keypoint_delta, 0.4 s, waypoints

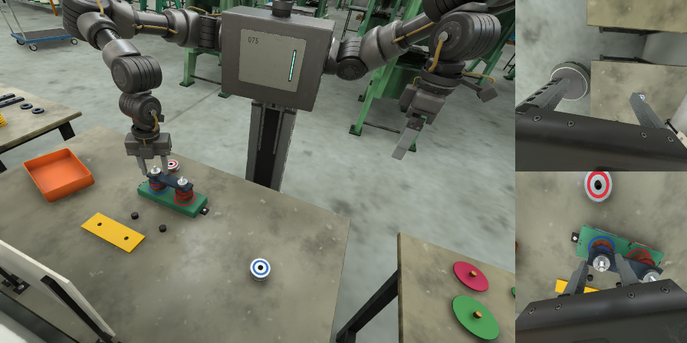R -260 511 566, 0 100 0, 99 0 15, 49. L 352 275 461, 0 100 0, -54 0 -84, 110. Base. Camera 612, 6 65 76, 100 -10 0

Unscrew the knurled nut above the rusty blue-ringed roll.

R500504500549501508452500493 L501500500 B500500500
